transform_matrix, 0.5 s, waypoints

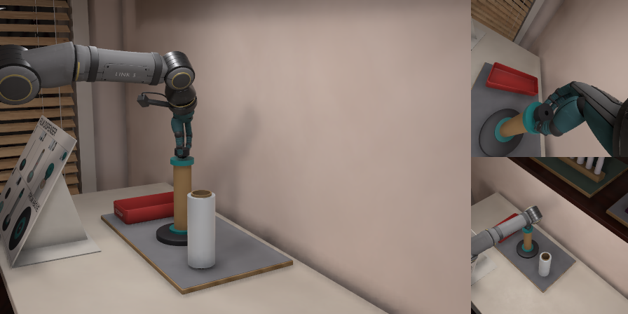R 655 -17 988, 0 0 -100, 59 81 0, 32, tips 13 16 105, 18 61 105, 3 60 105. Base. Camera 148 -1105 1241, 50 84 -22, 86 -51 1
matrix: -0.808 0.589 0.004 0.655 0.589 0.808 -0.005 -0.017 -0.006 -0.001 -1.000 0.988; gripper: 0.032; thumb: 0.013 0.016 0.105; index: 0.018 0.061 0.105; middle: 0.003 0.060 0.105
base: 0.000 0.000 0.000

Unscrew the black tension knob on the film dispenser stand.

matrix: -0.063 0.998 -0.005 0.654 0.998 0.063 0.000 -0.018 0.000 -0.005 -1.000 0.987; gripper: 0.044; thumb: 0.012 0.010 0.104; index: 0.018 0.067 0.105; middle: 0.003 0.067 0.105
